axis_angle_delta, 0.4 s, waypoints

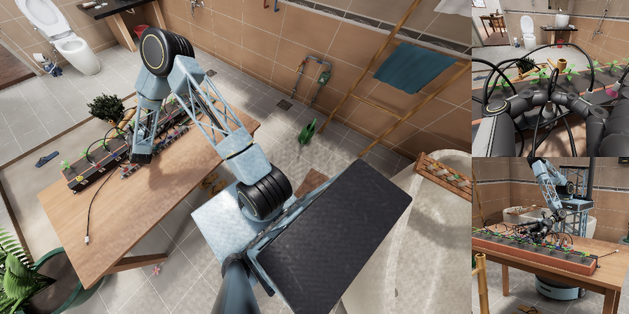R 808 248 112, 93 -15 -33, -16 -99 0, 3, tips 0 -16 159, 30 125 157, 0 11 161, -30 124 158. Base. Camera -8 163 833, 39 -30 -87, -61 -79 0

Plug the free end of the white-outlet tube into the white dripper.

position: -0.3 0.1 -1.2; rotation: 0.21 -0.31 -0.93 0.1; gripper: 0.0; thumb: 0.0 2.5 -1.8; index: 0.0 -1.2 1.0; middle: 0.0 -3.7 -3.2; ring: 0.0 -1.3 1.0
base: 0.0 0.0 0.0
